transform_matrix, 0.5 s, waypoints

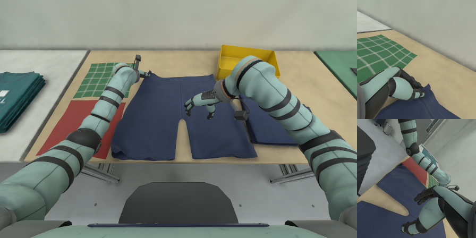R 384 -72 141, 0 0 -100, 26 97 0, 56, tips 13 5 104, 18 73 105, 3 74 105. L 704 160 44, 47 -67 -58, -60 -72 34, 0, tips 14 -34 105, 19 -43 106, 3 -40 105. Base. Head 0 52. Camera 121 -2 529, 54 0 -84, 0 -100 0
right matrix: -0.966 0.260 0.004 0.384 0.260 0.966 -0.001 -0.072 -0.005 0.000 -1.000 0.141; gripper: 0.056; thumb: 0.013 0.005 0.104; index: 0.018 0.073 0.105; middle: 0.003 0.074 0.105
left matrix: 0.646 -0.602 0.469 0.704 -0.189 -0.721 -0.667 0.160 0.740 0.342 -0.579 0.044; gripper: 0.000; thumb: 0.014 -0.034 0.105; index: 0.019 -0.043 0.106; middle: 0.003 -0.040 0.105
base: 0.000 0.000 0.000
head: -0.001 0.901

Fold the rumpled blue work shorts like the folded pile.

right matrix: -0.966 0.260 0.005 0.384 0.260 0.966 -0.002 -0.072 -0.005 -0.001 -1.000 0.141; index: 0.018 0.074 0.105; middle: 0.004 0.074 0.105
left matrix: 0.646 -0.603 0.468 0.704 -0.187 -0.720 -0.668 0.135 0.740 0.344 -0.578 0.043; thumb: 0.018 -0.070 0.085; index: 0.015 -0.019 0.093; middle: 0.005 -0.029 0.098
base: 0.000 0.025 0.000
head: 0.000 0.898
